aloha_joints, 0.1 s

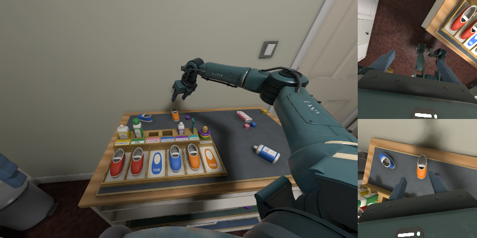R joints 101 45 -99 72 -88 62 21, 656 -293 167, 48 14 -87, 13 -99 -9, 59. L joints 119 61 -88 123 117 -105 66, 329 237 252, 0 0 -100, 0 -100 0, 110. Torso joints 328. Base. Camera 109 -37 462, 73 -35 -58, -43 -90 0
[2.075, 1.072, -1.531, 2.150, 2.048, -1.832, 1.146, 1.00, 1.765, 0.793, -1.722, 1.253, -1.529, 1.086, 0.363, 0.53, 0.328, 0.000, 0.000, 0.000]

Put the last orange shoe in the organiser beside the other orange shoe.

[2.075, 1.071, -1.531, 2.149, 2.049, -1.831, 1.147, 1.00, 1.722, 0.644, -1.801, 1.119, -1.682, 1.057, 0.642, 0.53, 0.328, 0.000, 0.000, 0.000]
